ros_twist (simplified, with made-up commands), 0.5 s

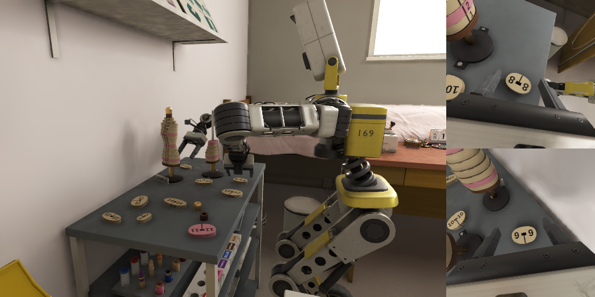R 655 -127 68, 29 65 -71, 91 -41 0, 88. L 358 -7 40, 9 -70 -71, -99 -12 0, 79. Base. Camera 128 1033 391, 27 -93 -23, -96 -28 0

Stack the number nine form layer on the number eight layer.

right_twist: {linear: {x: 0.000, y: 0.000, z: 0.000}, angular: {x: 0.00, y: 0.00, z: 0.00}}
right_gripper: {position: 0.088}
left_twist: {linear: {x: 0.000, y: -0.001, z: 0.018}, angular: {x: 0.01, y: -0.01, z: 0.73}}
left_gripper: {position: 0.072}
cmd_vel: {linear: {x: 0.000, y: 0.000}, angular: {z: 0.000}}
